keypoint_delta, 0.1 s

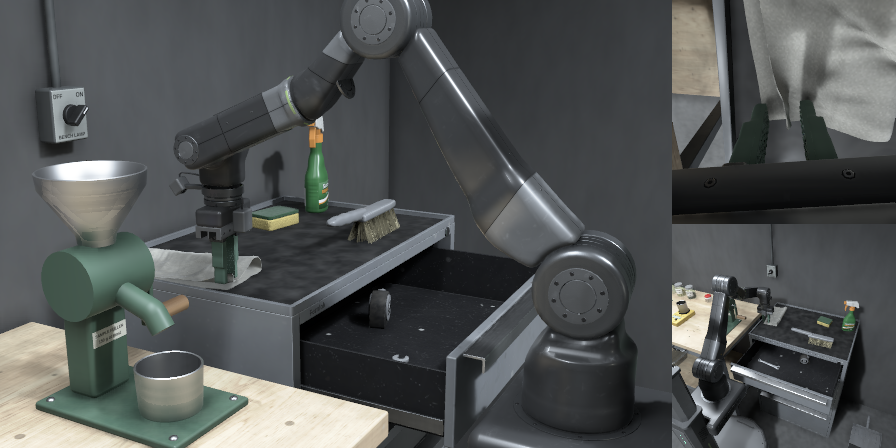R -188 413 1299, 0 100 0, 34 0 94, 26. Camera 598, 0 25 97, 100 1 0

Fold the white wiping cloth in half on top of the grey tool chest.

R500482501
